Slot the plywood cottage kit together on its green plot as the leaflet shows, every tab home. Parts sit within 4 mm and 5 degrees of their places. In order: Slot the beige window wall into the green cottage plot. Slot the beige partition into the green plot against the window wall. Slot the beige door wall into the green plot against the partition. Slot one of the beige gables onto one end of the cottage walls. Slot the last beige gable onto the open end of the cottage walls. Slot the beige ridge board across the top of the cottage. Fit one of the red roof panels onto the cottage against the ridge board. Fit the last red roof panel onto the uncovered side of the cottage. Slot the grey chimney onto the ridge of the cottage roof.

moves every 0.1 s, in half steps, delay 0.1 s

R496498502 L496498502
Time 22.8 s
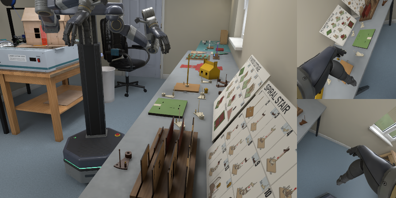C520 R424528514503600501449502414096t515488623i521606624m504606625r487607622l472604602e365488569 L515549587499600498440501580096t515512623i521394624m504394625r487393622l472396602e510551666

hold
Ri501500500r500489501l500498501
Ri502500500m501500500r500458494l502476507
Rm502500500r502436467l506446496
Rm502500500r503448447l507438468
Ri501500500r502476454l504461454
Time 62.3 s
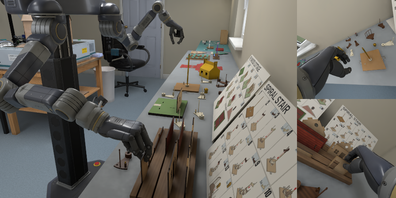C520 R497589378543590490587456477000t514542624i518554625m506554626r491540562l479539556e384562423 L546539613502600498400502493017t515470625i523437625m506437625r490460566l479461560e471543639

Rr500500497
R498498501499500498500t505533483r499500497l500500498
hold
hold
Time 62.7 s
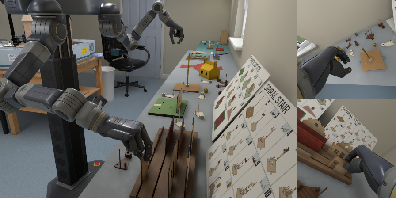C520 R497589378544589490587455478000t515542624i519554625m507554626r490540558l479539553e384562424 L546539613502600498400502493017t515470625i523437625m506437625r490460566l479461560e471543639

Rr500501499l501499501
Rr500501499
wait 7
R498490501
R498480501
R497468499
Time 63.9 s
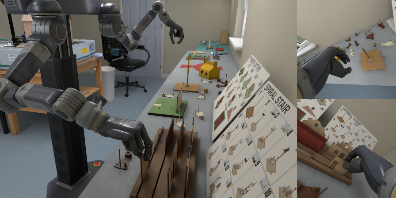C520 R497587378544589490587455478000t515542624i519554625m507554626r490540558l479538554e384561423 L546539613502600498400502493017t515470625i523437625m506437625r490460566l479461560e471543639

R498460501
R498460501
R500464500
R498478501
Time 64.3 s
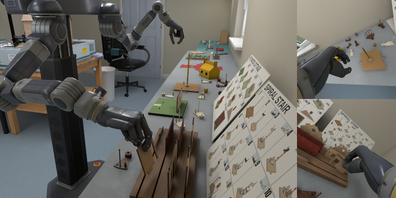C520 R497579378544589489586455478000t516541624i519554625m507551625r490540558l479538554e383558421 L546539613502600498400502493017t515470625i523437625m506437625r490460566l479461560e471543639

hold
hold
hold
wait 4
R500498516498494501500e495492496
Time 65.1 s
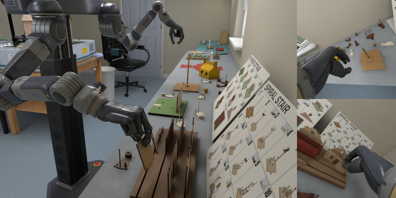C520 R497577378544589490586455478000t516541624i519554625m507551625r490540558l479538554e383558420 L546539613502600498400502493017t515470625i523437625m506437625r490460566l479461560e471543639

R500494537499486503500
R501488564497478504500
R501488586496470505500
R502486599497466506500e498494496
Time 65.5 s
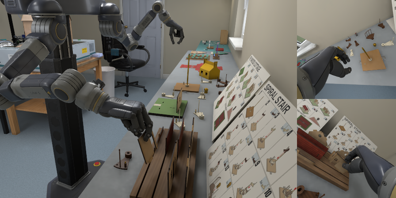C520 R498576388543590493590457490000t516541624i519554625m507551625r490540558l479538554e382557421 L546539613502600498400502493017t515470625i523437625m506437625r490460566l479461560e471543639

R502484604497464506500e501488490
R502484604497462506500e508488489
R504484603497462506500e513488486
R505484605497464506500e521488484
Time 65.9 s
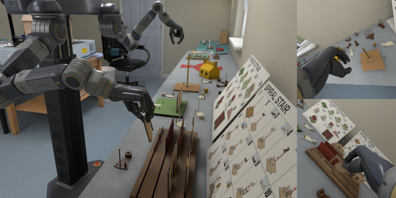C520 R499573412539592502591462517000t516541624i519554625m507551625r490540558l479538554e383555418 L546539613502600498400501493017t515470625i523437625m506437625r490460566l479461560e471543639

R503486606497464506500e527486483
R503484606497462506500e532484480
R503484606497462506500e543482479
R504484603497464506500e549480478
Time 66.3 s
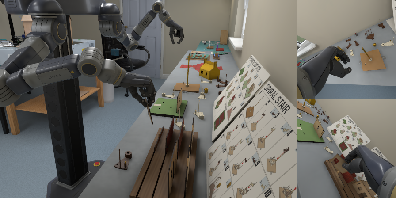C520 R500570435532594509584467543000t516541624i519554625m507551625r490540558l479538554e390551414 L546539613502600498400502493017t515470625i523437625m506437625r490460566l479461560e471543639

R505484605498464505500e557480480
R505484605496462505500e566480482
R505486605496462505500e575478486
R506488602497464506500e582478492
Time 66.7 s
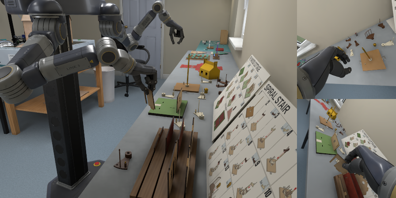C520 R501567459524596514570473566000t516541624i519554625m507551625r490540558l479538554e404546410 L546539613502600498400502493017t515470625i523437625m506437625r490460566l479461560e471543639

R509492600497464506500e590478498
R522504590497464506500e599484510
R533518580497464506500e603490521
R544530572498464505500e603496535
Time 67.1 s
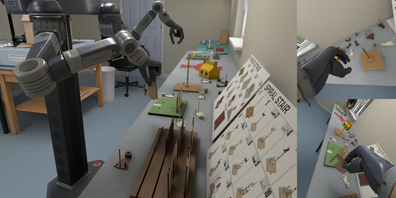C520 R505567480514598517550478584000t516541624i519554625m507551625r490540558l479538554e426542411 L546539613502600498400502493017t515470625i523437625m506437625r490460566l479461560e471543639

R553538567497464504500e603498546
R556542565496464505500
R555542563496464505500
R552540558496466505500
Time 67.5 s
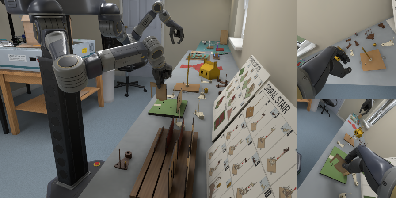C520 R517576495505598517525482595000t516541624i519554625m507551625r490540558l479538554e449542424 L546539613502600498400501493017t515470625i523437625m506437625r490460566l479461560e471543639

R547538552496470505500
R537532534499480503500
R527524517500488500500
R515516503
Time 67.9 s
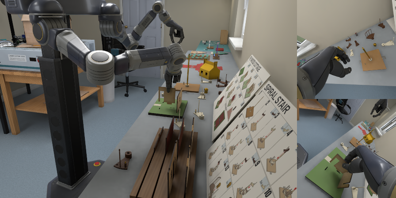C520 R527584505498599515506485599000t516541624i519554625m507551625r490540558l479538554e462541438 L546539613502600498400501493017t515470625i523437625m506437625r490460566l479461560e471543639

R508510498
R503504496
Re504492500
hold
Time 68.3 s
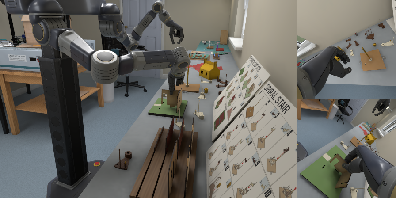C520 R529586505498599515505485599000t516541624i519554625m507551625r490540558l479538554e463541439 L546539613502600498400502493017t515470625i523437625m506437625r490460566l479461560e471543639

hold
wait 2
R496498497
hold
hold
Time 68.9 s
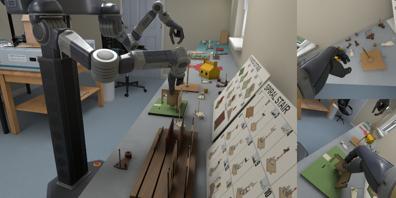C520 R529586505499599515505485599000t516541624i519554625m507551625r490540558l479538554e463540438 L546539613502600498400501493017t515470625i523437625m506437625r490460566l479461560e471543639

hold
R499502498
R499506498
R499508498
R497508499
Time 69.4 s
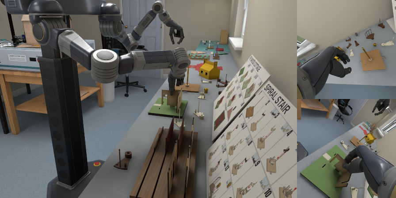C520 R529587505499599515505485599000t516541624i519554625m507551625r490540558l479538554e463541439 L546539613502600498400501493017t515470625i523437625m506437625r490460566l479461560e471543639

R497506499
R497506499
hold
hold
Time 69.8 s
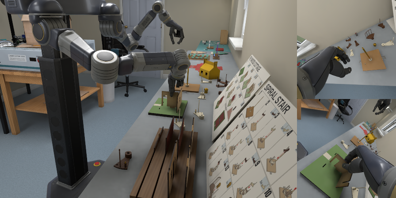C520 R529588505499599515505485599000t516541624i519554625m507551625r490540558l479538554e463542439 L546539613502600498400502493017t515470625i523437625m506437625r490460566l479461560e471543639

hold
R499508498
R499514498
R497516499
R497514499
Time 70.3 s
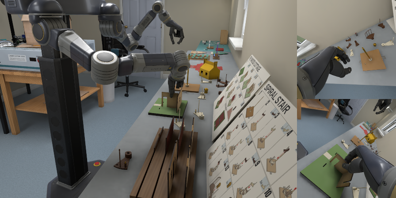C520 R529590505499599515505485599000t517541624i519554625m507551625r490540558l479538554e463542439 L546539613502600498400501493017t515470625i523437625m506437625r490460566l479461560e471543639

R497514499
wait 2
R497510499t501518493i500491497m499491495l500500501
R497508499t499500500i500499500m500499500l500500501
R497506499t500499500i500501500m500501500l501500500
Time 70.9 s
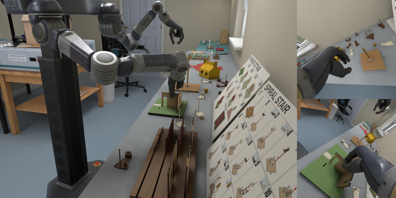C520 R530590505499599516505485599000t517541624i519555625m507551625r490540558l479538554e463542439 L546539613502600498400502493017t515470625i523437625m506437625r490460566l479461560e471543639

R496504497t500497500i499503500m500502500l501500500
R496500497t500497499i499504499m500504499
R496496500t499493499i500508500m500508499r500500502l500500501
Ri502506500m500507500r500500504l500500503
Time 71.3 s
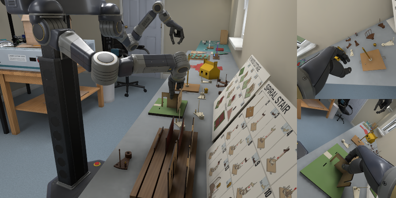C520 R530590505499599515505485599004t517537624i519557625m507555625r490540558l479538554e463543439 L546539613502600498400501493017t515470625i523437625m506437625r490460566l479461560e471543639

R497494499i503503501
R499486498t499499500r500500502
R497476499i503499500r500500502l500500502
R497466499500506500500r500500502
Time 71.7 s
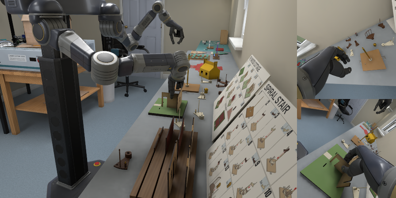C520 R529588505499599515505485599014t516532624i522562625m507561625r490540561l479538557e463542439 L546539613502600498400501493017t515470625i523437625m506437625r490460566l479461560e471543639

R496460497501512497500e493484479
R496464493503522496500r500500502l500501501
R494472485504530495500r500500502
R491482462504532495500r500500502l500501501
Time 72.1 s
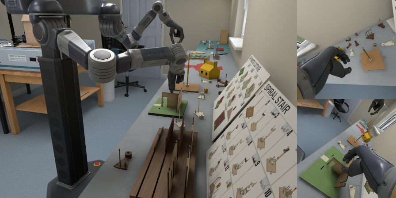C520 R529581504502599516517484597014t515532624i524561625m507561625r490540564l479538559e458540432 L546539613502600498400501493017t515470625i523437625m506437625r490460566l479461560e471543639

R490488435503532494500r500500502
R489496413503534494500e433512443
R486500399504534495500e425512446
R486498391504532495500e423514455
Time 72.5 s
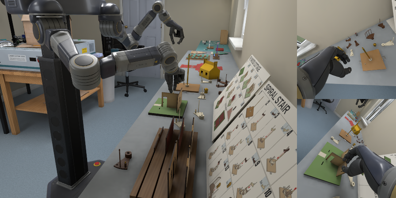C520 R528579488511598517541480589014t515532624i524561625m507561625r490540566l478539559e443543420 L546539613502600498400501493017t515470625i523437625m506437625r490460566l479461560e471543639

R487500393503532494500e426516465
R487500393503532494500e427514471
R487500393504532495500e431514478
R487500393504532495500e436512483
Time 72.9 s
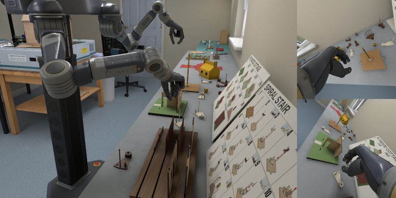C520 R525579464520597516561475575014t515532624i524561625m507561625r490540566l478539559e426547413 L546539613502600498400501493017t515470625i523437625m506437625r490460566l479461560e471543639

R487500393502532495500e440510487
R487500393502532495500e445510491
R488498395503532494500e450510496
R487498398503534494500e456510499
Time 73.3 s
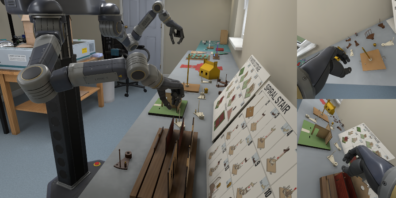C520 R523579440527595513576470558014t515532624i524561625m507561625r490540566l478539559e413549412 L546539613502600498400501493017t515470625i523437625m506437625r490460566l479461560e471543639

R487498402503534496500e462508501
R489498408504534495500e466506500
R490496414503536494500e467504502
R490496414503536494500e471504502
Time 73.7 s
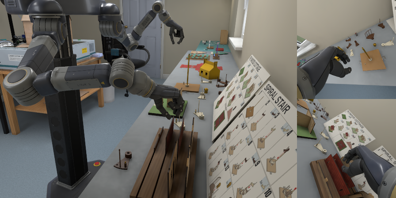C520 R521578419534594508587466535014t515532624i524561625m507561625r490540566l478539559e405551412 L546539613502600498400501493017t515470625i523437625m506437625r490460566l479461560e471543639

R491496416503536494500e476502502
R489496417503536494500e480502502
R489496417503536494500e482500501
R491496416503538494500
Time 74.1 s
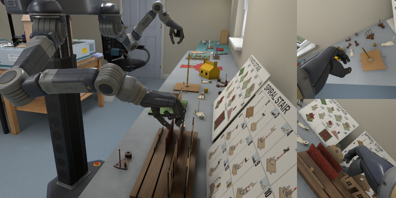C520 R519577400540592500592461508014t515532624i524561625m507561625r490540566l478539559e400551412 L546539613502600498400502493017t515470625i523437625m506437625r490460566l479461560e471543639

R492496418502536495500
R492500427502532495500
R491508439503526496500
R493512463501518497500
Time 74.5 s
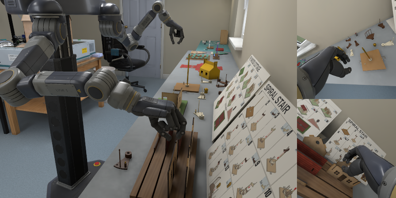C520 R517578382542590492589457484014t515532624i524561625m507561625r490540566l478539559e399552413 L546539613502600498400502493017t515470625i523437625m506437625r490460566l479461560e471543639

R498510483501510497500e500500500
R497506495
hold
R498500501
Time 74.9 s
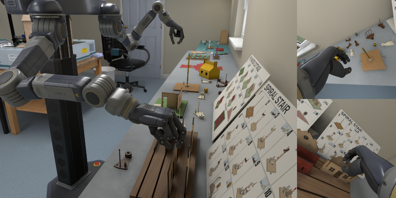C520 R517580378543590490587456478014t515532624i524561625m507561625r490540566l478539559e398552413 L546539613502600498400501493017t515470625i523437625m506437625r490460566l479461560e471543639

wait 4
R499498503
hold
hold
R498500501
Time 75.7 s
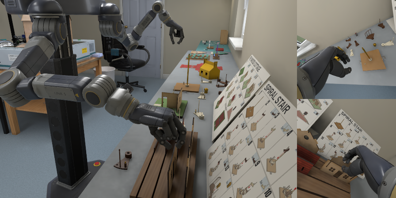C520 R517580378543590490587456478014t515532624i524561625m507561625r490540566l478539559e399552413 L546539613502600498400501493017t515470625i523437625m506437625r490460566l479461560e471543639

hold
R497504499
R497510499498500501500
R498518501
R498526501
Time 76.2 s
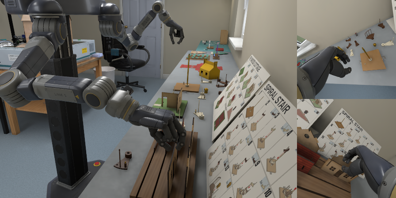C520 R517582378542590489587456478014t515532624i524561625m507561625r490540566l478539559e399553413 L546539613502600498400502493017t515470625i523437625m506437625r490460566l479461560e471543639

R497528499
R498524501
R498516501
hold
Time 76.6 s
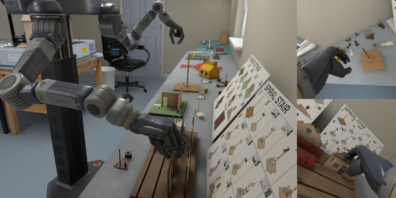C520 R517588378542590489587456478014t515532624i524561625m507561625r490540566l478539559e399556415 L546539613502600498400501493017t515470625i523437625m506437625r490460566l479461560e471543639

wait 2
Rt500503500i500496500m500495500
hold
Rt500503500i500496500m499495500
Rt500503500i500496500m499495500
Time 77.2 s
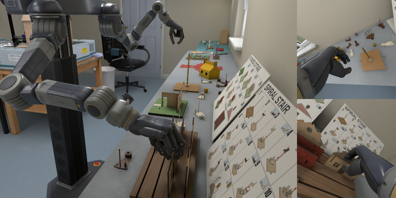C520 R517588378542590489587456478008t515535624i524558625m507557625r490540566l478539559e399556415 L546539613502600498400501493017t515470625i523437625m506437625r490460566l479461560e471543639

Rt500503500i500496500m500495500
Rt499503500i500496500m500495500
Rt499499500i500495500m500499499
Rt500506498i499498499m500496498r500500499
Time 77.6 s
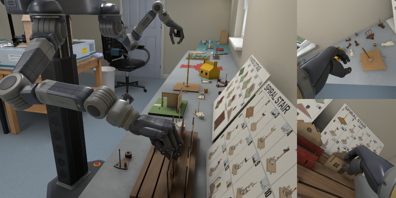C520 R517588378542590489587456478002t515537624i524554625m506553626r490540566l478539559e399556415 L546539613502600498400501493017t515470625i523437625m506437625r490460566l479461560e471543639

Rt502519492i498492496m499491494r500500497l501500498
Rt504531485i496487493m499485491
Rt504532484i496486493m498484490r500500497l501500497
Rt505530485r500500497
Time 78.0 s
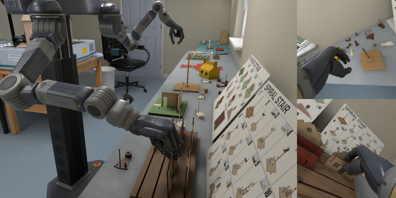C520 R517588378542590489587457478000t515540623i523552625m504552625r490540564l479539558e399556415 L546539613502600498400501493017t515470625i523437625m506437625r490460566l479461560e471543639

Rl501500497
Ri499485493r500500497
Rt504528486r500500497l500500498
Rl501499499
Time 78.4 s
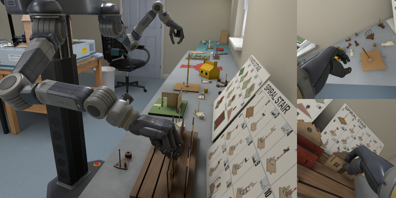C520 R517588378542590489587457478000t515540623i518553624m507552625r491540560l480539555e399556415 L546539613502600498400501493017t515470625i523437625m506437625r490460566l479461560e471543639

hold
Rt505529485
hold
hold
Rm498483490
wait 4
R498490501
R498478501
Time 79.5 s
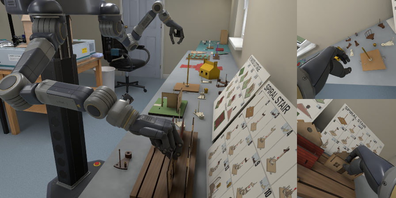C520 R517588378542590489587457478000t515540623i517552624m506552625r491540559l480538554e399555415 L546539613502600498400502493017t515470625i523437625m506437625r490460566l479461560e471543639

R497466499
R497460499e498478488
R498458501
R498464501
